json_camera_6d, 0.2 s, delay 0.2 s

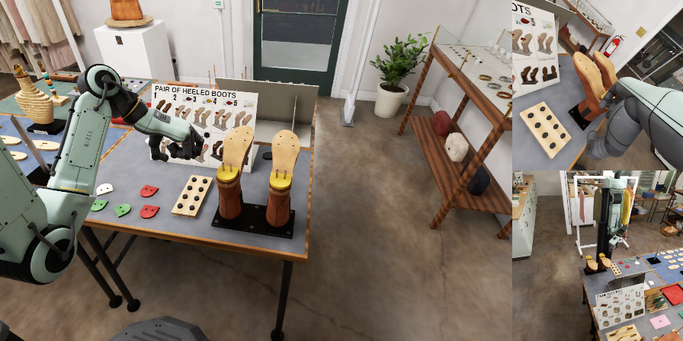R -210 -34 766, 0 75 66, 99 -9 10, 35, tips 21 19 135, 20 93 137, 8 52 89, -13 49 80. Base. Camera 714, 1 -76 -65
{"arm": {"position": [-0.210, -0.034, 0.766], "rotation": [-0.141, -0.654, 0.743, 0.990, -0.095, 0.105], "gripper": 0.035, "thumb": [0.021, 0.019, 0.135], "index": [0.020, 0.093, 0.137], "middle": [0.008, 0.052, 0.089], "ring": [-0.013, 0.049, 0.080]}, "base": [0.000, 0.000, 0.000]}

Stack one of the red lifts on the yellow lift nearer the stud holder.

{"arm": {"position": [-0.274, 0.015, 0.828], "rotation": [0.003, -0.729, 0.685, 1.000, 0.006, 0.002], "gripper": 0.035, "thumb": [0.021, 0.019, 0.135], "index": [0.020, 0.094, 0.138], "middle": [0.008, 0.052, 0.089], "ring": [-0.013, 0.048, 0.080]}, "base": [0.000, 0.000, 0.000]}
